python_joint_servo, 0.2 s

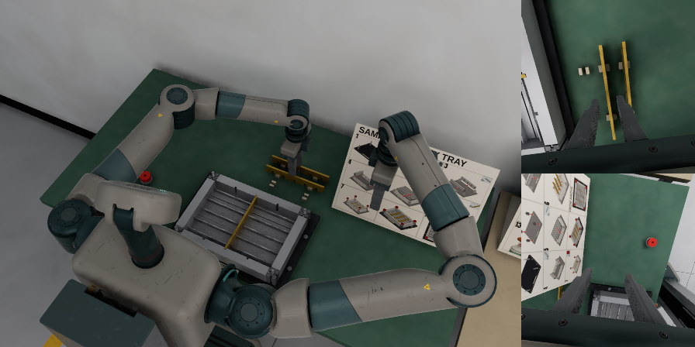R joints 118 63 -93 111 -70 105 -40, 504 -380 327, 0 0 -100, -100 0 0, 60. L joints 91 2 -100 70 -86 81 -22, 658 -79 81, 0 0 -100, 100 0 0, 32. Torso joints 671. Base. Camera -267 -461 1455, 51 28 -81, 44 -90 -3
right.servo_j([2.054, 1.097, -1.627, 1.934, -1.227, 1.835, -0.694])
right.gripper.move(0.060)
left.servo_j([1.595, 0.031, -1.742, 1.230, -1.494, 1.415, -0.383])
left.gripper.move(0.032)
torso.move(0.671)
base.move(0.000, 0.000, 0.000)

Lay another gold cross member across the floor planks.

left.servo_j([1.547, 0.023, -1.766, 1.214, -1.529, 1.375, -0.386])
